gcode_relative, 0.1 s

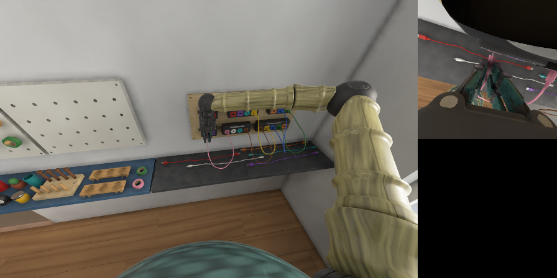R 738 -79 927, 18 1 -98, 3 -100 0, 11. Base. Camera 134 -12 1433, 76 -10 -65, -13 -99 0

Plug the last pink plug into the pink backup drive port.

G91 G1 X0.3 Y0.0 Z0.0 A0.0 B0.0 C0.0 S0.0
